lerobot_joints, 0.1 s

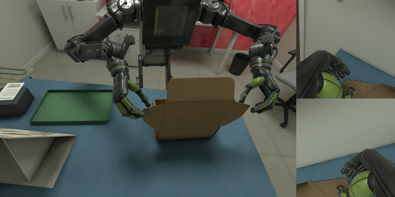R joints 51 51 -44 112 40 -57 102, 589 -172 1004, 41 71 -57, 87 -50 0, 26, tips 15 27 125, 21 67 126, 4 68 125, -13 68 122, -27 71 109. L joints 67 58 -65 109 44 -46 109, 596 183 1005, 40 -71 -58, -87 -49 0, 27, tips 15 -26 124, 21 -68 125, 4 -69 125, -13 -69 121, -28 -70 109. Torso joints 367. Base. Camera 883 -204 1367, -68 10 -73, 10 99 4
{"right_j1.pos": 51.4, "right_j2.pos": 50.9, "right_j3.pos": -43.6, "right_j4.pos": 111.8, "right_j5.pos": 40.0, "right_j6.pos": -56.7, "right_j7.pos": 101.7, "right_grip.pos": 27, "right_thumb_x.pos": 15.0, "right_thumb_y.pos": 26.6, "right_thumb_z.pos": 124.8, "right_index_x.pos": 21.1, "right_index_y.pos": 66.8, "right_index_z.pos": 125.8, "right_middle_x.pos": 4.2, "right_middle_y.pos": 68.1, "right_middle_z.pos": 125.5, "right_ring_x.pos": -12.8, "right_ring_y.pos": 68.0, "right_ring_z.pos": 121.7, "right_little_x.pos": -27.1, "right_little_y.pos": 71.4, "right_little_z.pos": 109.4, "left_j1.pos": 67.5, "left_j2.pos": 58.2, "left_j3.pos": -64.8, "left_j4.pos": 109.2, "left_j5.pos": 43.6, "left_j6.pos": -46.4, "left_j7.pos": 109.2, "left_grip.pos": 29, "left_thumb_x.pos": 15.1, "left_thumb_y.pos": -26.1, "left_thumb_z.pos": 123.9, "left_index_x.pos": 21.1, "left_index_y.pos": -67.8, "left_index_z.pos": 125.3, "left_middle_x.pos": 4.0, "left_middle_y.pos": -69.4, "left_middle_z.pos": 125.1, "left_ring_x.pos": -12.5, "left_ring_y.pos": -68.5, "left_ring_z.pos": 121.4, "left_little_x.pos": -27.6, "left_little_y.pos": -70.4, "left_little_z.pos": 109.2, "t1.pos": 367.4, "forward.pos": 0.0, "left.pos": 0.0, "turn_left.pos": 0.0}

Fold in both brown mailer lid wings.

{"right_j1.pos": 51.1, "right_j2.pos": 49.1, "right_j3.pos": -44.1, "right_j4.pos": 112.5, "right_j5.pos": 37.5, "right_j6.pos": -58.1, "right_j7.pos": 103.1, "right_grip.pos": 18, "right_thumb_x.pos": 15.0, "right_thumb_y.pos": 31.6, "right_thumb_z.pos": 124.8, "right_index_x.pos": 21.1, "right_index_y.pos": 60.8, "right_index_z.pos": 125.8, "right_middle_x.pos": 4.2, "right_middle_y.pos": 63.1, "right_middle_z.pos": 125.5, "right_ring_x.pos": -12.8, "right_ring_y.pos": 63.0, "right_ring_z.pos": 121.7, "right_little_x.pos": -27.1, "right_little_y.pos": 66.4, "right_little_z.pos": 109.4, "left_j1.pos": 66.6, "left_j2.pos": 56.9, "left_j3.pos": -64.6, "left_j4.pos": 110.3, "left_j5.pos": 41.0, "left_j6.pos": -47.9, "left_j7.pos": 111.4, "left_grip.pos": 22, "left_thumb_x.pos": 15.1, "left_thumb_y.pos": -29.1, "left_thumb_z.pos": 123.9, "left_index_x.pos": 21.2, "left_index_y.pos": -62.8, "left_index_z.pos": 125.3, "left_middle_x.pos": 4.0, "left_middle_y.pos": -64.4, "left_middle_z.pos": 125.1, "left_ring_x.pos": -12.5, "left_ring_y.pos": -63.6, "left_ring_z.pos": 121.4, "left_little_x.pos": -27.6, "left_little_y.pos": -65.4, "left_little_z.pos": 109.2, "t1.pos": 367.4, "forward.pos": 0.0, "left.pos": 0.0, "turn_left.pos": 0.0}
